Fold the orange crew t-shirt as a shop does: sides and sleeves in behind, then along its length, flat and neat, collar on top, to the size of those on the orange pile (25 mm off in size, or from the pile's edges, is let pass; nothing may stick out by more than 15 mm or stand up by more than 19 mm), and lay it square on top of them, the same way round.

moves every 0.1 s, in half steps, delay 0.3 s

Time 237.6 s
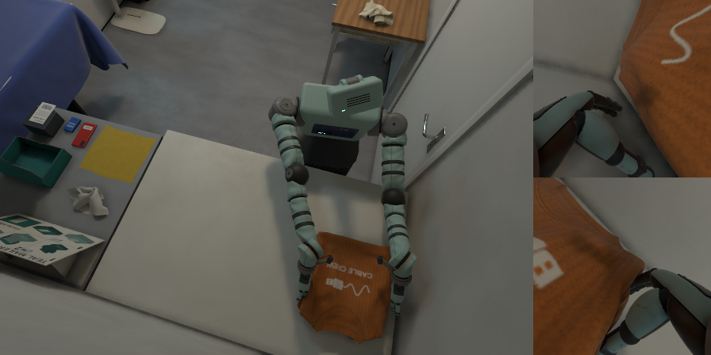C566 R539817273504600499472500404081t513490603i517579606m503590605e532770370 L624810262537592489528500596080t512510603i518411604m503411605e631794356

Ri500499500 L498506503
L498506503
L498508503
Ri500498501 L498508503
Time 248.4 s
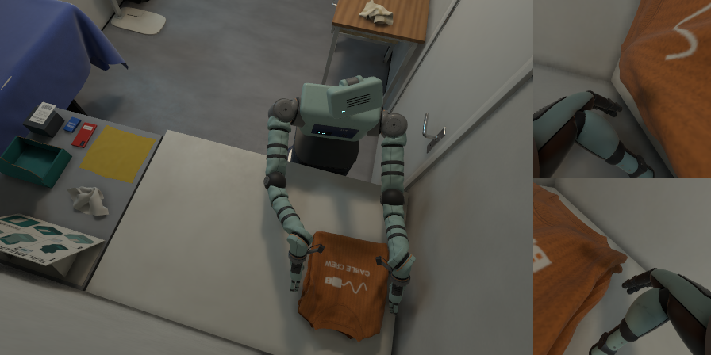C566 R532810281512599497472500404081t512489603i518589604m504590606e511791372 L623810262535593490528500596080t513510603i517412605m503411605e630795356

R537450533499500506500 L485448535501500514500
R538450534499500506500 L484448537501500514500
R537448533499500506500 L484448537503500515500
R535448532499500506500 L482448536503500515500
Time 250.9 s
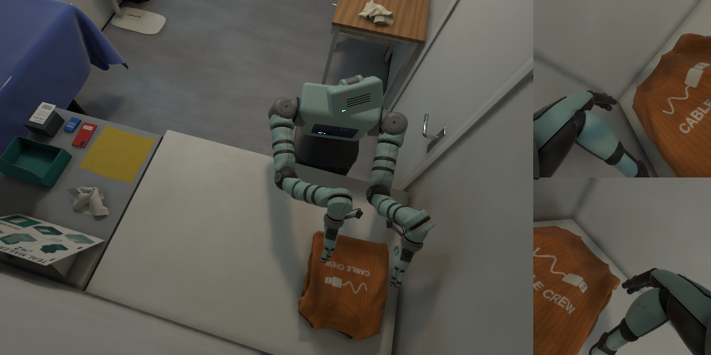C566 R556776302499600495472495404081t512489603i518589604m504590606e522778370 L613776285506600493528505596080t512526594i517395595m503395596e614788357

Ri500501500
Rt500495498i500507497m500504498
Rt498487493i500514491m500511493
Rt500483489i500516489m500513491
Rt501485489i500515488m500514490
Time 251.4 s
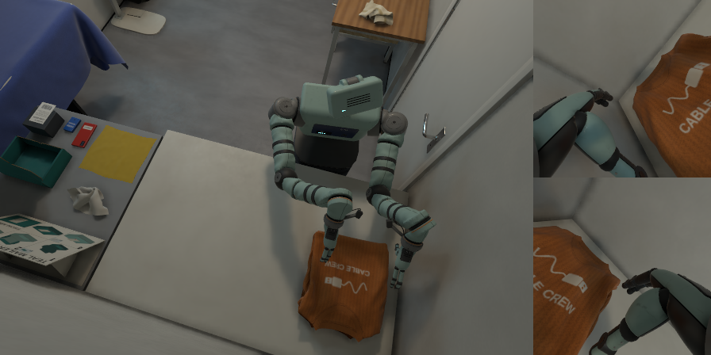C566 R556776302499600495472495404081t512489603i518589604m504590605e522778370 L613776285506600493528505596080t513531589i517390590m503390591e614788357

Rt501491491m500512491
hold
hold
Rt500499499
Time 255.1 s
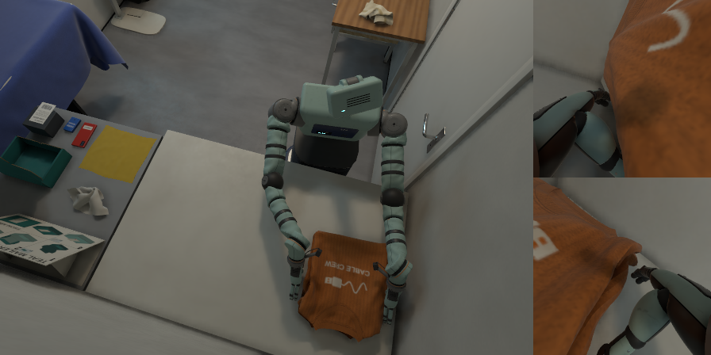C566 R535822278519598494472500404081t513469589i518610590m503611591e509794373 L620822259529595491528500596080t513531589i517390590m503390591e630793355

R511494502 L496494507501500503500
R511494502 L496494507501500503500
R508494502 L495492509501500503500
R508492502 L493490508500500504500
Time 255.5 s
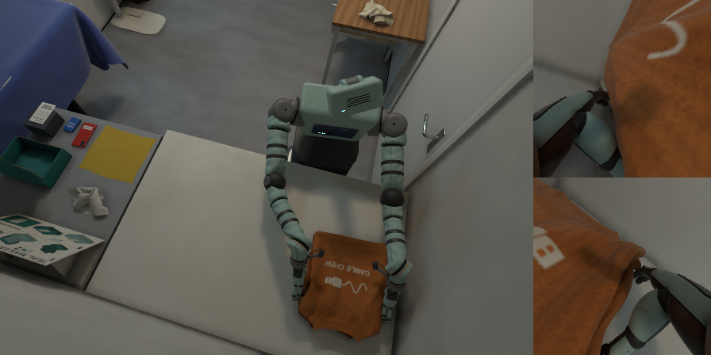C566 R537822277519598495472500404081t513469589i518610590m503611591e511792373 L619822259526596492528500596080t513531589i517390590m503390591e629794355

R510490503 L494490506500500504500
R510488503 L494488506501500503500
R511488502 L493488508502500504500
R511490502 L493488508501500505500
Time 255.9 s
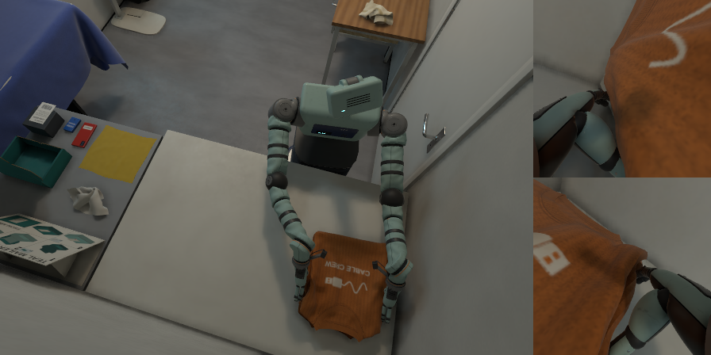C566 R539821277519598494472500404081t513469589i517610590m503611591e513791372 L618821260523597493528500596080t513531589i517390590m503390591e629794355

R510490503i502500500 L496490507
R510490503 L493492508501500503500
R510490503 L492490507501500505500
R510490503t501499500 L493490508501500505500i501500500
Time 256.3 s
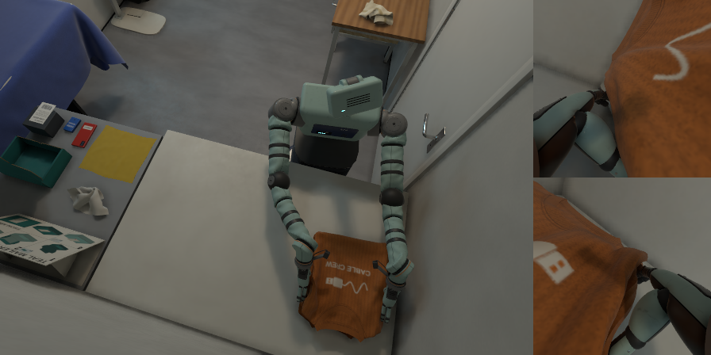C566 R542819276519598494472500404081t512469589i517610590m503611591e515789371 L617819260521598494528500596080t513531589i517390590m503390591e628793355

R510492503t502499500 L493490508501500505500
R508494502t501500500i499500500 L492490507501500505500
R508492502 L491490508i502500500
R508492502 L491492508501502503500
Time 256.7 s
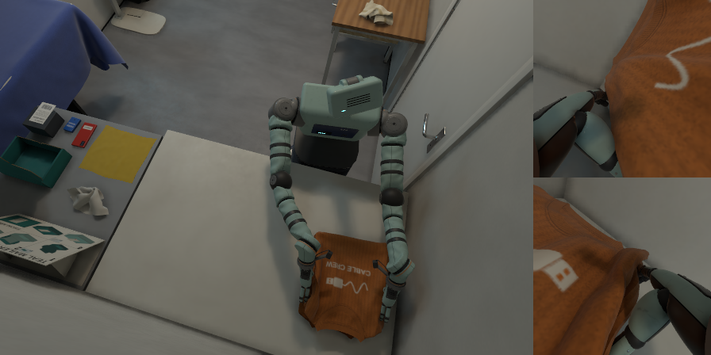C566 R544818276519598494472500404081t512469589i519610590m503611591e517787371 L615818261517598495528500596080t513531589i517390590m503390591e628792355

R510494503 L491494508501502505500
R510496503 L491494508
R510494503 L489496507501500503500
R510494503 L489496507501500503500i503501501
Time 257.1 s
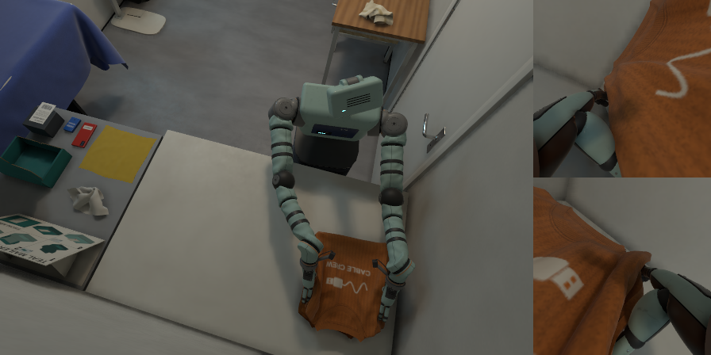C566 R546817275519598494472500404081t513469589i518610589m503611591e520785371 L613817261514599496528500596080t513531589i517390589m503390591e627791355

R508496502 L488496509502500504500
R507496504
L496496507
R498496508 L497498505500502500500m501500500
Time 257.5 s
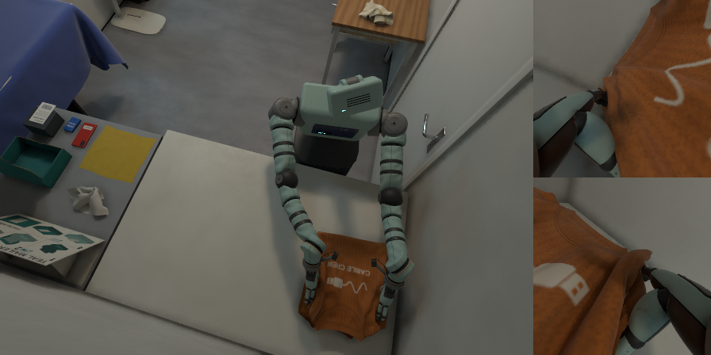C566 R548817274519598495472500404081t513469589i518610589m503611591e523783370 L611816262511599496528500596080t513531589i518389589m503390591e627792355

hold
L499496506500500500500i501501502
hold
hold
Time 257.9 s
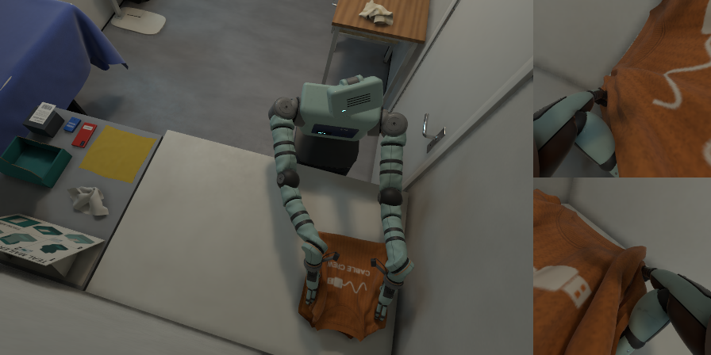C566 R549817274519598494472500404081t513469589i518610589m503611591e524782370 L610816262510599497528500596080t513531589i518389589m503389591e626791355

Li501502501
hold
hold
R498496508
Lt501500500i500501500
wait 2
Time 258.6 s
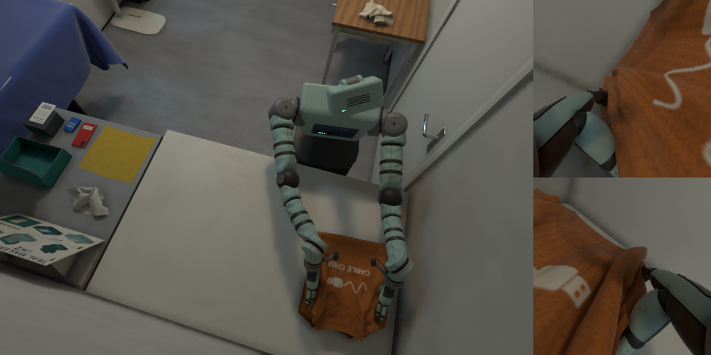C566 R549817274519598494472500404081t513469589i518610589m503611591e524782370 L610816262510599497528501596080t513531589i518390590m503389591e626792355

hold
R498498508 L500498504
R490498510 L505500503499500497500
R481498512 L512500503500500493500i501502501
R477500512 L515500502499500490500
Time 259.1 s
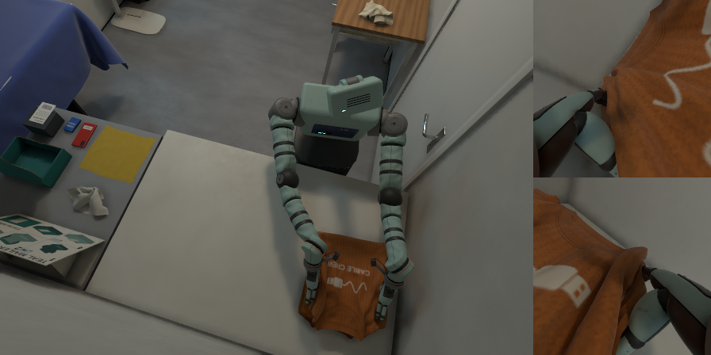C566 R549817274519598494472500404081t513469589i518610589m503611591e523782370 L610816262510599497528500596080t513531589i518390589m503389591e626792355

R477500512500502500500 L516502500498500492500
R479500513 L516502500498500492500i499502502
R478498510 L518502501499500490500
R477500512 L516500500499500490500t499500500
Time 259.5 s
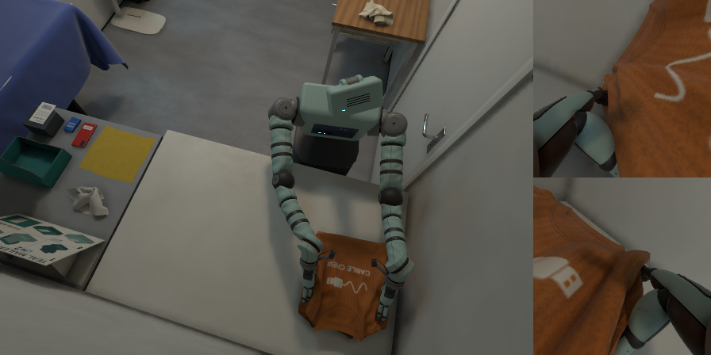C566 R545817275519598494472500404081t513469589i518610589m503611591e520786371 L613817261515599495528500596080t513531589i519390589m504389591e627792355

R475498516 L513498501498500492500
R472498516e474508506 L512498503498500492500i500499500
R474498517 L514500504499500490500
R474500517 L515500502497500489500i500499499
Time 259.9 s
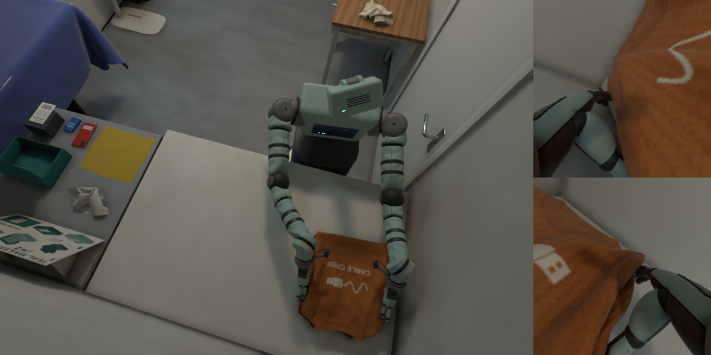C566 R541818277519598494471500404081t513469589i518610589m503611591e515790372 L616818260520598494528500596080t513531589i518391590m504389591e628792355

R476500514 L512498503496500491500
R485498510 L508496502
hold
hold
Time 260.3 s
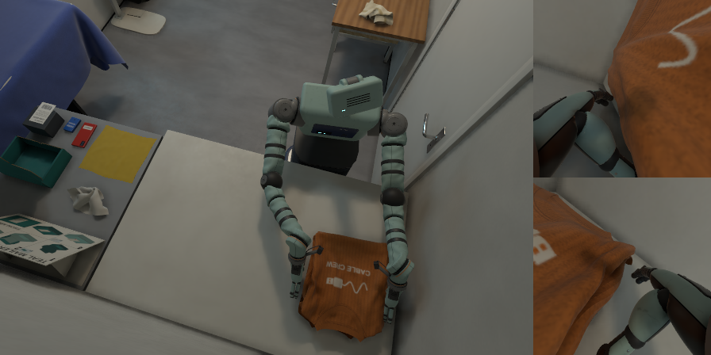C566 R535818280519598494471500404081t513469589i518610589m503611591e508793373 L619818259527596493528499596080t513531589i518390590m504389591e629792355

hold
hold
L499498506
R502498501
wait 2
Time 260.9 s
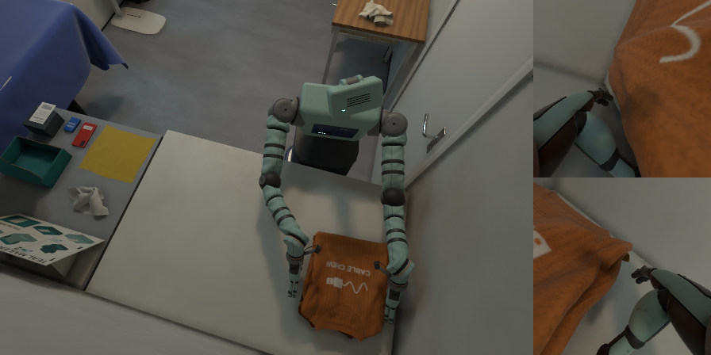C566 R533818280519598494471500404081t513469589i518610589m503611591e506794374 L621818259529595492528500596080t513531589i518390590m504389591e629792355

hold
R492488502496490507500t500505505i500494505m500494505 L501480510t500495505i500505505m500506505
R486480501490480513500t500510509i500489509m500488509 L502464513t500490509i500511509m500511509
R484476500488478514500t500511509i500488509m500488509 L500458512t500489509i500512509m500512509
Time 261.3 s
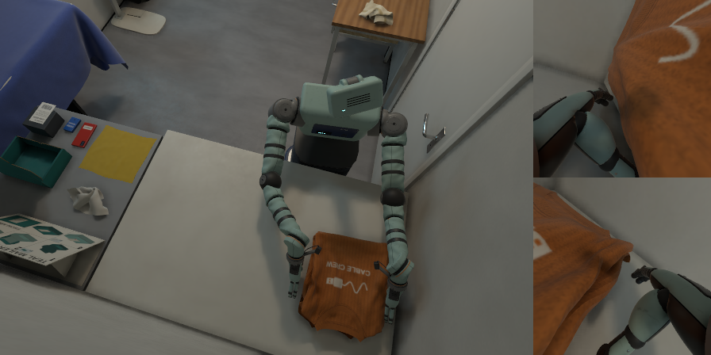C566 R534818280519598494471500404081t513469589i518610589m503611591e507794374 L620819259529595492528500596080t513531589i518390590m504389591e629792355

R486476501488480514500t500509506i500488508m500487508 L500460512499500497500t500491506i500513509m500513508
R486476501489480515500i500487508m500488507 L500460512i500513507m500513507
R486478501489478515500t500504502i500488506m500488505 L500460512t500496502i500513506m500512505
R484478500488478514500t500505502i500488504m500488502 L501460510500498500500t500495502i500514503m499512502
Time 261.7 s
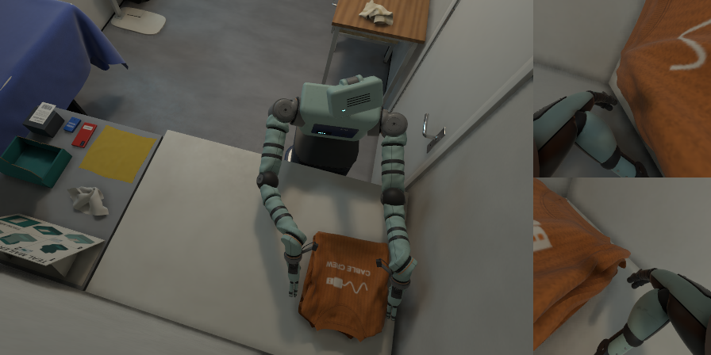C566 R531815279511599489485491402081t513478597i517600598m504600600e504794374 L621812260529595491528500596080t512522597i518401598m504400600e629791355

R485480498488478514500t500506503i500489502m500488501 L500460512t500494504m499511501
R489482498486480513500t500507503i500490500m500488500 L496460519498500503500t500493503i500509500m500512500
R497488498483482509500t500509503i500494500m500495500 L492462526496500507500t500492503i500506500m500512500
R499490497484482507500t500511503i500496500m500495500 L490464526498500508500t500488502i500507500m500505500e502506501
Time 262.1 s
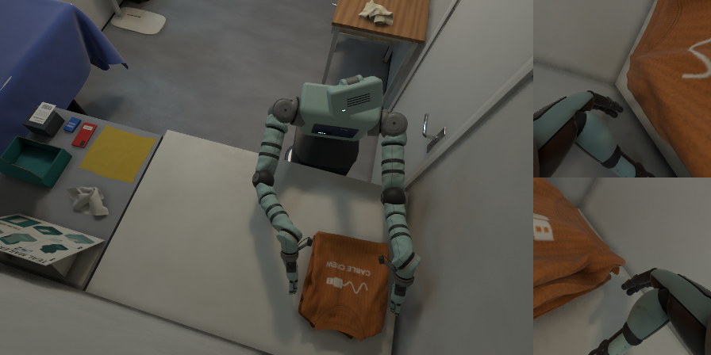C566 R527811278503598482503482402081t513484601i517585605m504585605e499794375 L621804262530595492528500596080t512516600i518417605m503415605e629789354

R498490496484480507500t500509501i500496500m500496500 L490464526498500508500t500488501i500507500m500505500
R498490496484480507500t500507501 L491464525498500508500t500486501
R497492498484482507500t500505500 L491464525498502508500t500494501i500504500m500503500
R497492498483482509500t500505500 L490462526498500508500t501481500i499513499m500508499
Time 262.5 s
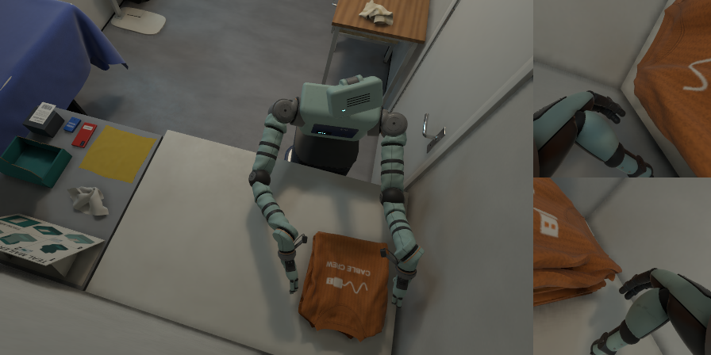C566 R526809277499596471519472406069t513495604i517576605m504576605e496795377 L619796266525596489528503596066t513505604i518426605m503426605e628791355

R498490496482480508500 L490462526498500508500t500496500i500500501m500501500
R498490496483480506500t500504500 L491462525498500508500i500497500m500499500
R498492496484482507500t500505500i500496500m500498500 L491464525498500508500
R500494496484484504500t500502500i501500500m499500500 L487462527497502510500
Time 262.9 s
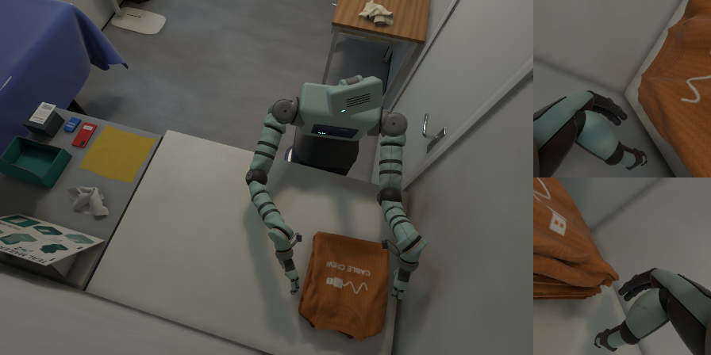C566 R525807275498591459535462414059t513502605i517573605m504573605e492796378 L617789271519597487528507596043t513490605i517435605m503432605e626792355

R501496494482482503500m500501500 L484460528494502510500i500499500
R501496494481482501500i500502500m500501500 L482458527494500510500
R501496494481482501500 L481458526494500510500
R502496492480482502500 L482456527492502509500
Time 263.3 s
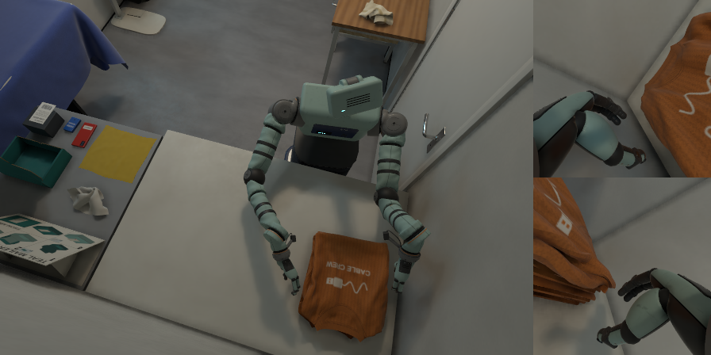C566 R525806273500585447548454425054t513506605i518572605m503572605e490797380 L614781276512598484528512595049t513492605i518430605m503430605e623792356

R502498492481484501500 L482458527492502509500e493494500
R503496495481484501500 L482458527494502510500e504494498
R503496495483484502500 L485462526494502510500e506492497
R502498497487490502500 L491476516e506496497
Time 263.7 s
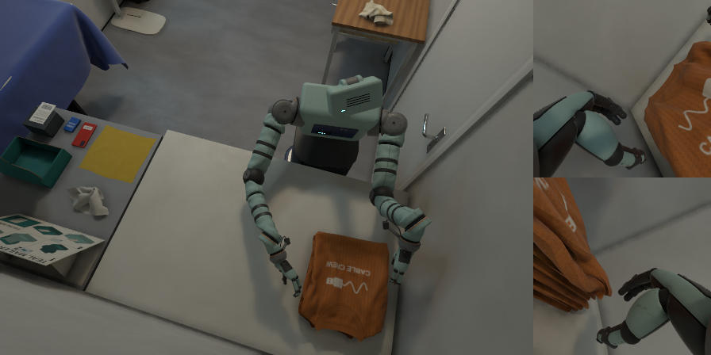C566 R525806270507577436558445440055t513506605i518573605m503573605e489798380 L609772281504597478528520594050t513492605i518429605m503430605e618791356

hold
L501496503
hold
R501494505
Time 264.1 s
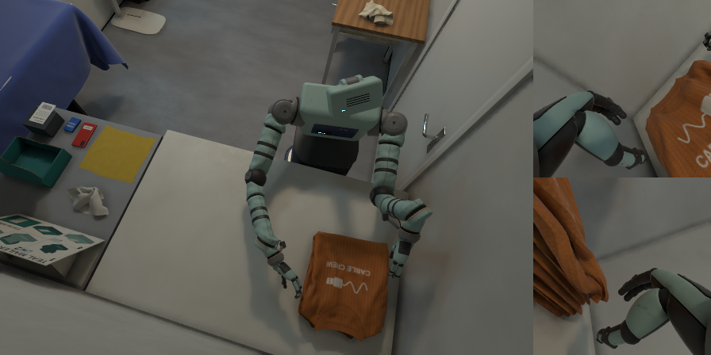C566 R526805268513570429563440452055t513506605i518573605m503573605e491800380 L606766285498597475527525593050t513492605i518429605m503430605e618790356

hold
hold
L502498504
hold
hold
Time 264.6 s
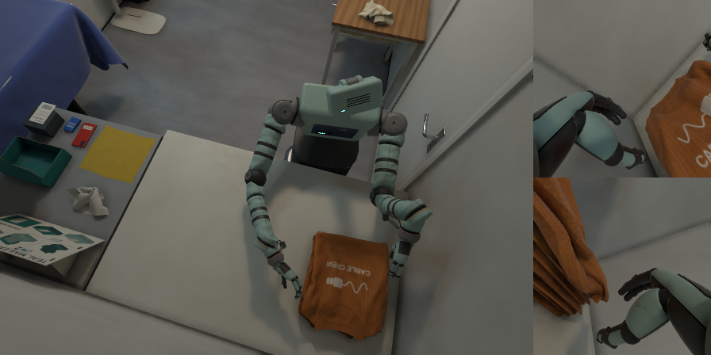C566 R526806268513569429563439452055t513506605i518573605m503573605e491800380 L606766285498597475527525593050t513492605i518429605m503430605e618790356

L501496503
hold
R506496501499500497500
R515494497495500493500
R522492494493500492500
R523494492492500491500
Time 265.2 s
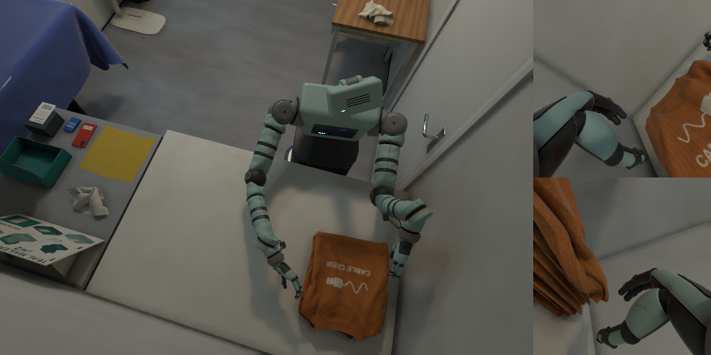C566 R526806268513569429563439452055t513506605i518573605m503573605e491800380 L607766285498597475527525593050t513492605i518429605m503430605e618790356

R525494493493500489500
R522496494493500489500
R522494494492500491500
R522494494492500491500
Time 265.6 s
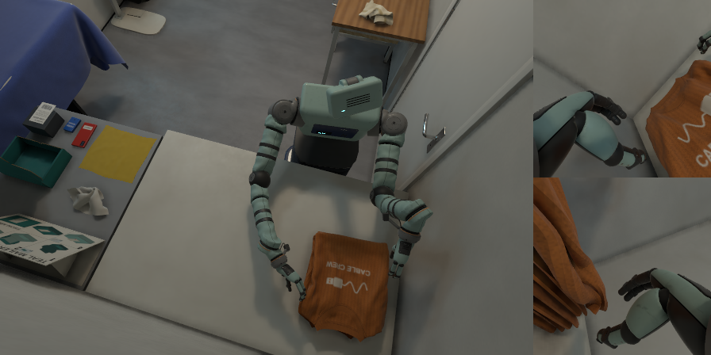C566 R530805266517565426560433455055t513506605i518573605m503573605e496801379 L607766285499597475527525593050t513492605i518429605m503430605e618790356

R522494494493500489500
R521494496493502492500
R520492498494502494500
R518492497495500493500
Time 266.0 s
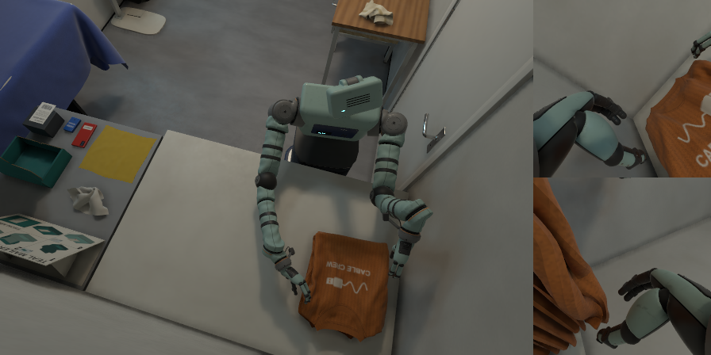C566 R535805262523559422553426460055t513506605i518573605m503573605e502802377 L607766285499597475527525593050t513492605i518429605m503430605e618790356

R518494497495500493500
R520494498494500494500
R516494500496500495500
hold
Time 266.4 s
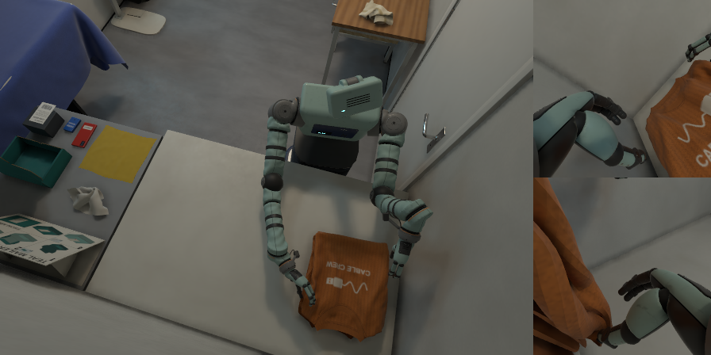C566 R539804260527554420548421463055t513506605i518573605m503573605e509802376 L607766285499597475527525593050t513492605i518429605m503430605e618790356

hold
hold
hold
R500494507
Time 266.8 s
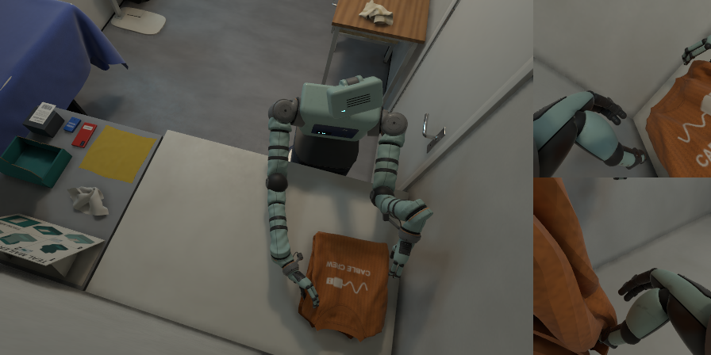C566 R542804259528551419546419464055t513506605i518573605m503573605e513800375 L607766285498597475527525593050t513492605i518429605m503430605e618790356

R501492510
R500492512
hold
hold
hold
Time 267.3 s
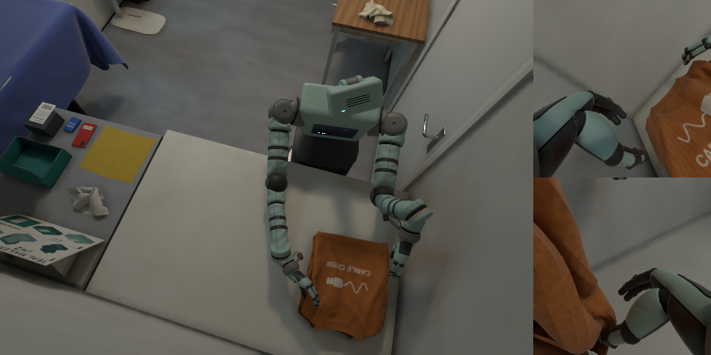C566 R542804259528551419546419464055t513506605i518573605m503573605e513800375 L607766285498597475527525593050t513492605i518429605m503430605e618790356

hold
R501488505
R501482505
R501480505498502499500
R502480504
R507482504
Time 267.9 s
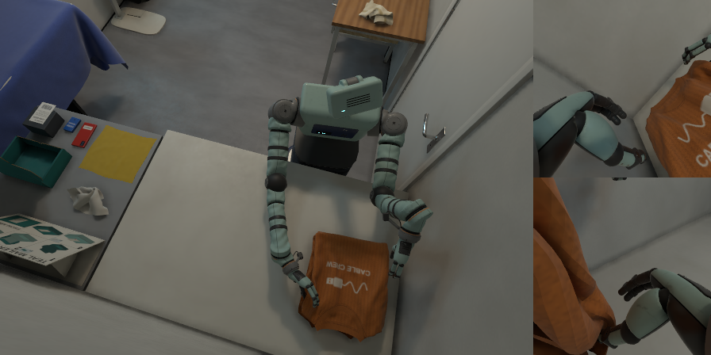C566 R542803259528551419546419464055t513506605i518573605m503573605e513801375 L607766285498597475527525593050t513492605i518429605m503430605e618790356

R514486504
R517490503
R516490504
R514488504
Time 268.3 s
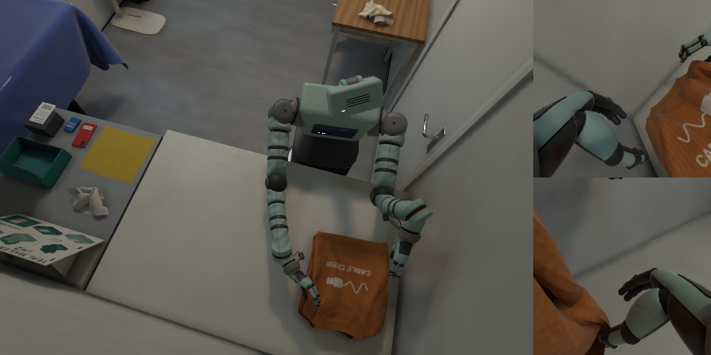C566 R543800259527551418546418465055t513506605i518573605m503573605e513799375 L607766285498597475527525593050t513492605i518429605m503430605e618790356

R512490503
R509492505
hold
hold
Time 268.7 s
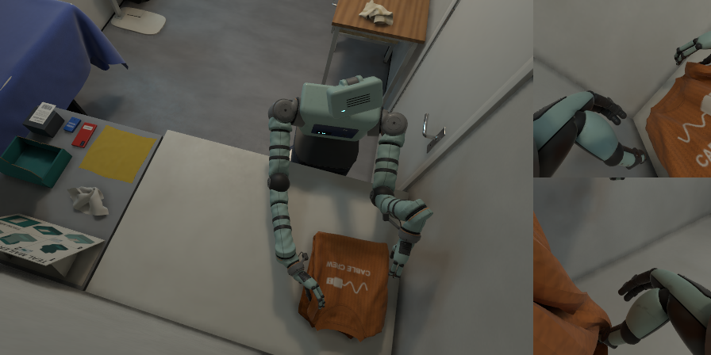C566 R547799258527551418546418465055t513506605i518573605m503573605e516797374 L607766285498597475527525593050t513492605i518429605m503430605e618790356

hold
R499496509504500509500t500501500i500498500m500498500
R502496508507502516500t500505500i500494500m500495500
R503494506509502517500
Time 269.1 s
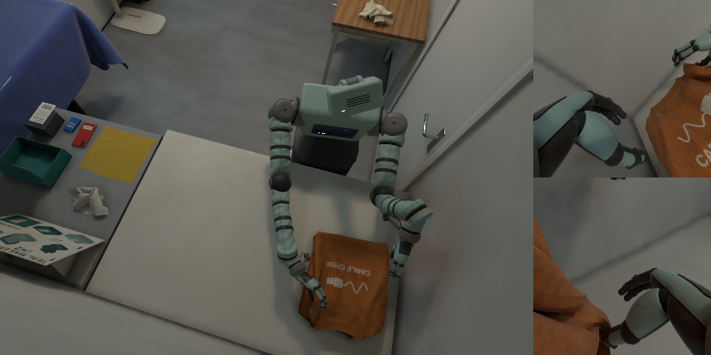C566 R548798257527551418546418465055t513506605i518573605m503573605e517796373 L607766285498597475527525593050t513492605i518429605m503430605e618790356

R503494506509502517500t500505500i500495500m500495500
R502496508509502517500t500504500i500497500m500496500
R502496508509502517500t500509499i500494499m500497499
R505496507509502517500t500501500i500499500m500499500
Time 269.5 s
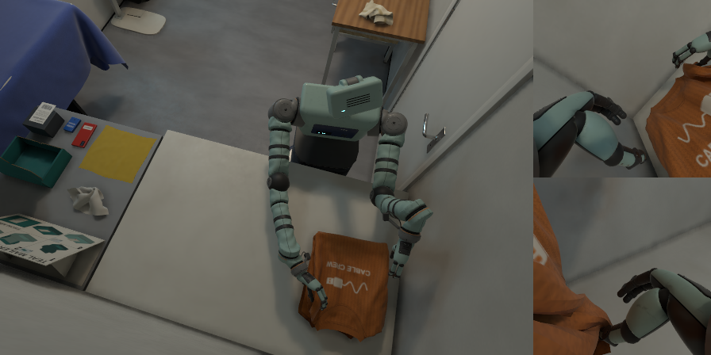C566 R548799257521558421554426460047t513509605i517568605m503569605e515794373 L607766285498597475527525593050t513492605i518429605m503430605e618790356

R505496507509502517500t500507499i500495500m500497500
R504496509509502517500t499498500i500502500m500500501e504468493
R502496508509504517500i500502500e507468495
R502494508509504517500m500501500
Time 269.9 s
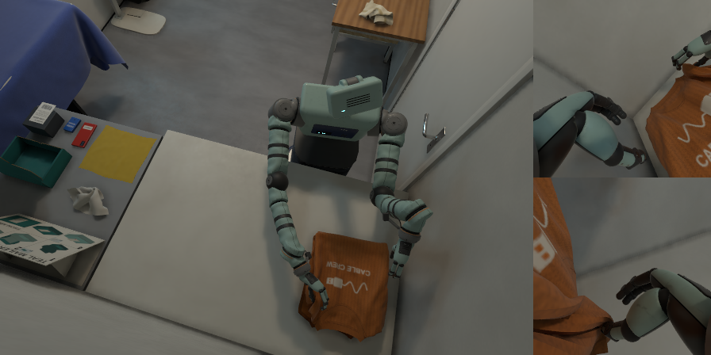C566 R549799257512565425562436454038t513514604i517564605m504566605e514790372 L607766285498597475527525593050t513492605i518429605m503430605e618790356

R504498509512502516500t500498500
R505498507512502516500
R505496507507502516500
R504496509504502509500
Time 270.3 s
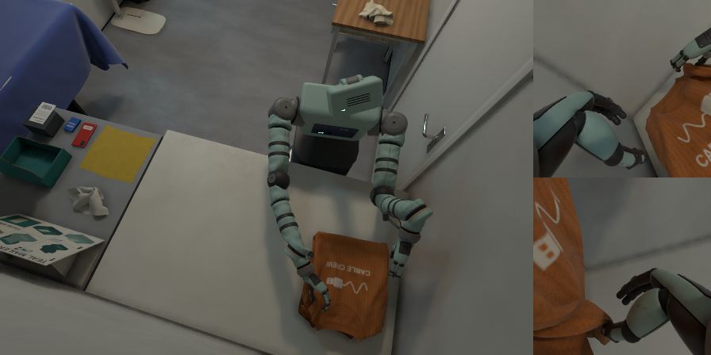C566 R549800257501571429568448449039t512513604i517566605m504565606e515784371 L607766285498597475527525593050t513492605i518429605m503430605e618790356

hold
hold
R497496510
hold
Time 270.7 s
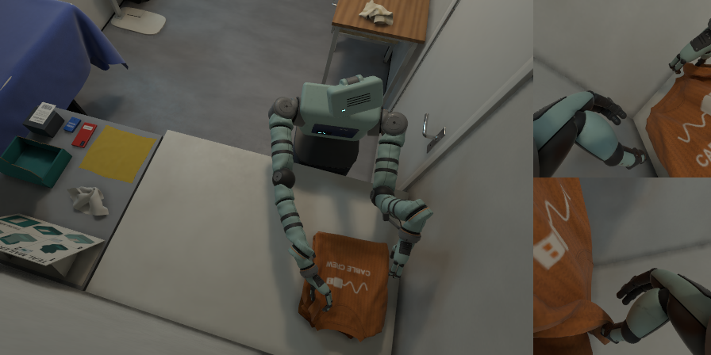C566 R550800257494574433571456445040t512513604i517566605m504565605e519779370 L607766285498597475527525593050t513492605i518429605m503430605e618790356

hold
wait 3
R498500511502500504500
R497506512503500506500
R496508514503500506500
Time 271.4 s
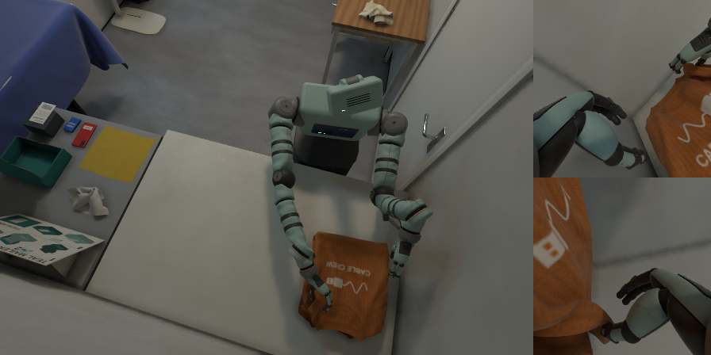C566 R549800257494574433571456445040t512513604i517566605m504565605e520778370 L607766285498597475527525593050t513492605i518429605m503430605e618790356

R496508514506500506500
R496506514506500506500
R496506514503500506500
R497502512502500504500
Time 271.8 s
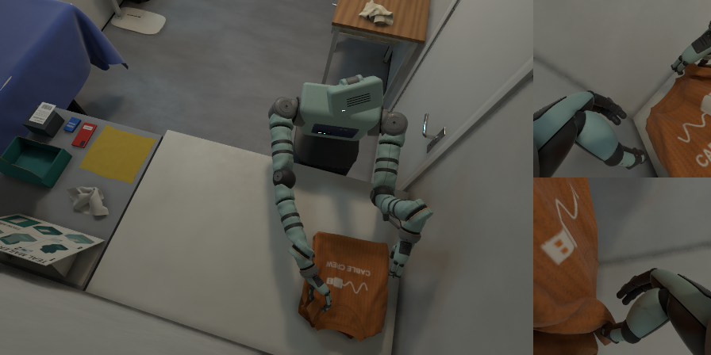C566 R549802257491576435573461444040t512513604i517566605m504565605e520778370 L607766285498597475527525593050t513492605i518429605m503430605e618790356

hold
hold
hold
hold
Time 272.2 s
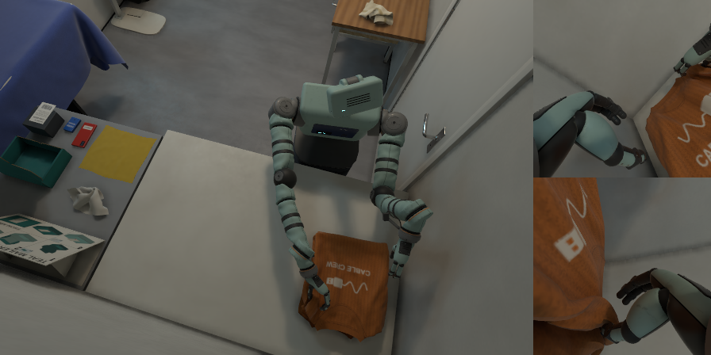C566 R548804258489577438574465443040t512513604i517566605m504565605e521778370 L607766285498597475527525593050t513492605i518429605m503430605e618790356

Rt500505500i500495500m500495500
hold
Rm500495500
Rt500504500i500496500m500495500
Rt500504500i500496500m500495500
Ri500496500m500495500
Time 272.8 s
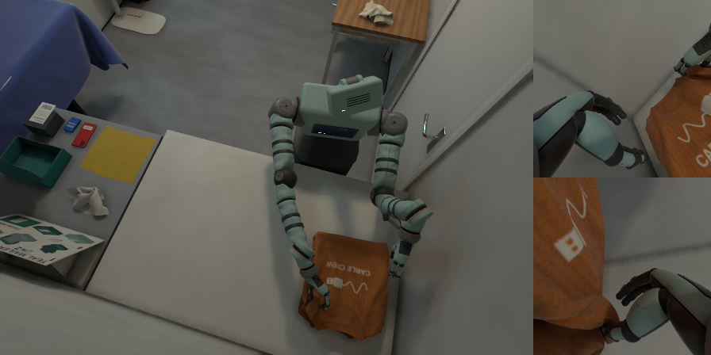C566 R548804258489577438574465443034t513516604i517562605m504562605e521777370 L607766285498597475527525593050t513492605i518429605m503430605e618790356

Rt500504500i500496500m500495500
Rt500504500i500496500m500495500
Rt500504500i500496500m500495500
Rt500504500i500496500m500495500
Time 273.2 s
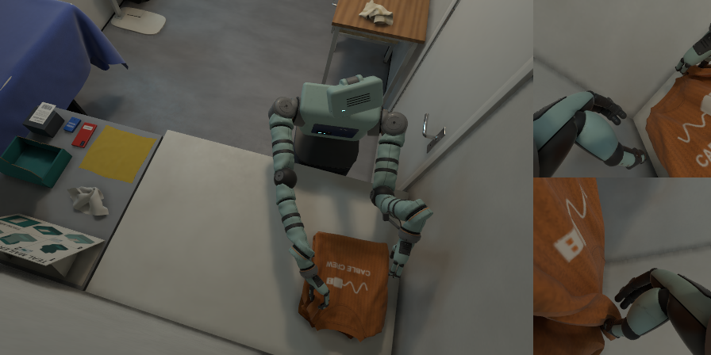C566 R548804258489577438574465443025t513520604i517558605m504556605e521777370 L607766285498597475527525593050t513492605i518429605m503430605e618790356

Rt500504500i500496500m500495500
Rt500504500i500496500m500495500
Rt500504500i500496500m500494500
Rt500504500i500496500m500494500
